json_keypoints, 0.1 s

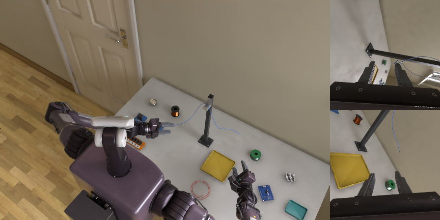R 520 -269 159, 78 52 -34, 57 -39 72, 46. L 517 128 163, 72 -60 -35, 27 -23 94, 46. Base. Camera -256 -438 1539, 49 38 -79, 58 -82 -3
{"right": {"points": [425.9, -331.8, 199.5, 500.9, -256.0, 135.3, 538.7, -281.9, 182.7]}, "left": {"points": [431.1, 200.5, 204.8, 526.1, 120.8, 193.6, 508.6, 136.0, 131.8]}, "base": [0.0, 0.0, 0.000]}

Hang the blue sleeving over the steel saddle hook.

{"right": {"points": [380.2, -344.8, 200.5, 457.9, -274.1, 133.7, 494.1, -297.9, 183.3]}, "left": {"points": [387.2, 217.0, 207.1, 482.0, 137.1, 196.1, 464.6, 152.2, 134.3]}, "base": [0.0, -0.1, 0.000]}
